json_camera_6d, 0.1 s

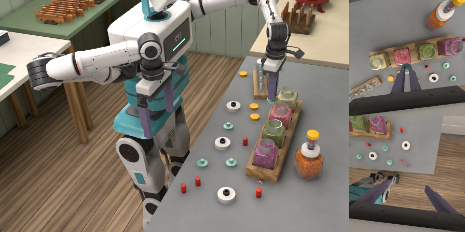R -47 14 1307, 8 79 60, -46 57 -69, 128. L 367 -80 1582, 7 79 60, -46 56 -69, 14. Base. Camera 1096, -8 -79 -61
{"right": {"position": [-0.047, 0.014, 1.307], "rotation": [0.886, 0.223, -0.406, -0.456, 0.568, -0.685], "gripper": 0.128}, "left": {"position": [0.367, -0.080, 1.582], "rotation": [0.887, 0.228, -0.402, -0.457, 0.563, -0.688], "gripper": 0.014}, "base": [0.000, 0.000, 0.000]}

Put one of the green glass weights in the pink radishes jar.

{"right": {"position": [-0.047, 0.014, 1.307], "rotation": [0.886, 0.223, -0.406, -0.456, 0.568, -0.685], "gripper": 0.128}, "left": {"position": [0.400, -0.082, 1.580], "rotation": [0.887, 0.224, -0.405, -0.456, 0.566, -0.686], "gripper": 0.000}, "base": [0.000, 0.000, 0.000]}
